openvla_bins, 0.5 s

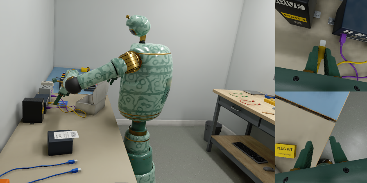R -251 -67 2015, -44 75 50, 65 -12 75, 37. L -535 71 1509, -55 83 13, -23 -30 93, 14. Base. Camera 627, 11 -96 -26

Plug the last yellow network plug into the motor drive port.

128 128 128 128 128 128 86 131 142 136 127 130 128 0 128 128 128
